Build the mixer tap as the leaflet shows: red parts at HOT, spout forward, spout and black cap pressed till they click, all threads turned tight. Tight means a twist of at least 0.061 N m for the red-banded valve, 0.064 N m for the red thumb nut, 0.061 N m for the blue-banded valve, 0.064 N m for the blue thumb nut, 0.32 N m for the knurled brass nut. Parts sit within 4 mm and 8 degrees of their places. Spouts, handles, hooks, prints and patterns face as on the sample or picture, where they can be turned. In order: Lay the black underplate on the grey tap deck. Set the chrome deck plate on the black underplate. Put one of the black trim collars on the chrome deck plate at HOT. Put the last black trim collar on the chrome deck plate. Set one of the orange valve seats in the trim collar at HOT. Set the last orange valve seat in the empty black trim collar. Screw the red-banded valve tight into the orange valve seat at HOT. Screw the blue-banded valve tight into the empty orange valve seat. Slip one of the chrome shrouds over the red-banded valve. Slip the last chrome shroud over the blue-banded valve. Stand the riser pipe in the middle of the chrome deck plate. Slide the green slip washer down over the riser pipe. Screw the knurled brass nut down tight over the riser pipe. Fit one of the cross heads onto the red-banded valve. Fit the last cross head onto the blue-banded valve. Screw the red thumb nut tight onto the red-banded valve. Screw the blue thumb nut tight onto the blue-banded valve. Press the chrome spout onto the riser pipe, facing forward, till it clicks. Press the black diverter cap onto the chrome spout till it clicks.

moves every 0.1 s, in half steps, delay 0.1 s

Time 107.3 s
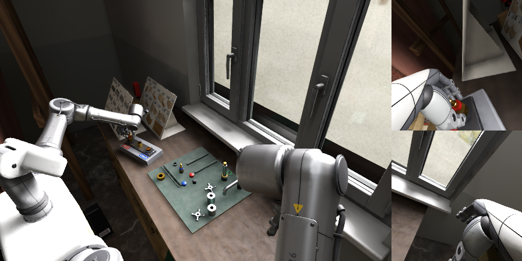C535 R548618328500600501596500527104t509490633i525612635m507613635r489613631e504607246 L389706537500600501587500451024t515471634i526431636m507430636r489456571e335630485

L499498498500530500500t501494500i500501500m500501500e481492494
L499500498499562498500t500498499i499502499m500501499
L499498498499588498500t500494499i499504499m500503499
L496498497500598500500t501491497i499506498m499506497r500500497
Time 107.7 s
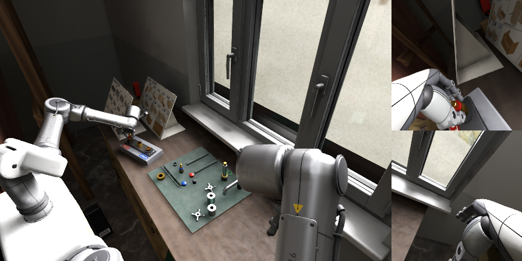C535 R548618328499600501596500527104t509490633i525612635m507613635r489613631e504608246 L389706538500600500565500424019t515468634i526434636m507431636r489456571e325628482

L496498497502600499500t501488497i499507498m499507497e427480465
L497498499501600497500t501489497r500500497
L497498499499600498500t501488497m500506498r500500497
L497498499499600498500t501488497r500500497
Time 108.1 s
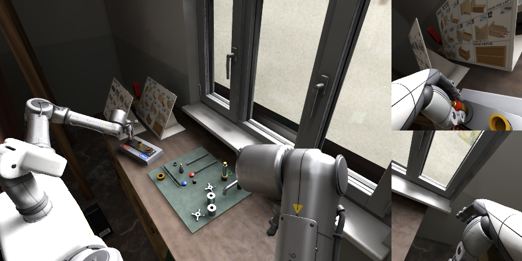C535 R548618328500600501596500527104t509490633i525612635m507613635r489613631e504607246 L389707537499600500487500401017t516467634i526436635m506433635r489456567e311624475

L496498500501596497500t500488497r500500497
L496498500501582497500t500488497r500499497
L496498500499570498500t500488497r500499497
L496498502499564498500t500489497r500499497
